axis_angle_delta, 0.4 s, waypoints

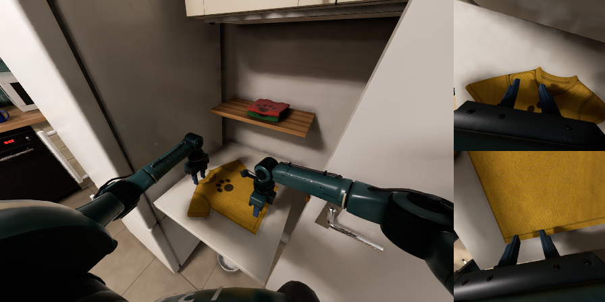R 479 50 912, 0 1 -100, 98 -19 0, 40. L 533 343 911, 0 -1 -100, 98 -18 0, 39. Base. Head 22 36. Camera 110 33 1443, 75 30 -59, 38 -93 0

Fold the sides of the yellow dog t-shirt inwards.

right position: -1.1 -0.7 -3.7; rotation: 0.38 -0.93 0.00 0.5
left position: -0.9 0.0 -3.7; rotation: -0.47 -0.41 0.78 0.1
base: 0.0 0.0 0.0
